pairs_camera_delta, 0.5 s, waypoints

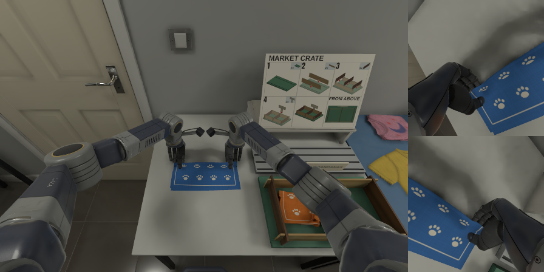R 110 120 823, 0 95 31, 0 -31 95, 21, tips 15 29 124, 21 65 125, 4 65 124, -13 68 122, -28 69 110. L -100 119 823, -1 95 31, 0 31 -95, 22, tips 15 -29 124, 21 -66 125, 4 -66 124, -13 -67 122, -29 -67 110. Base. Head 0 50. Camera 729, 0 -64 -77

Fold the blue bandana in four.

R: position x=+1 y=+1 z=+1 rotation rx=+0.0 ry=+0.1 rz=+0.1 grip=+24 thumb thumb_x=+0 thumb_y=-9 thumb_z=+0 index index_x=+0 index_y=+15 index_z=+1 middle middle_x=+0 middle_y=+16 middle_z=+2 ring ring_x=+1 ring_y=+6 ring_z=-1 little little_x=+1 little_y=+7 little_z=-1 | L: position x=+0 y=+0 z=+1 rotation rx=-0.1 ry=+0.0 rz=+0.0 grip=+22 thumb thumb_x=+0 thumb_y=+9 thumb_z=+0 index index_x=+0 index_y=-13 index_z=+1 middle middle_x=+0 middle_y=-12 middle_z=+1 ring ring_x=+1 ring_y=-6 ring_z=-1 little little_x=+2 little_y=-9 little_z=-1 | base forward=+0 left=+0 turn_left=+0.0
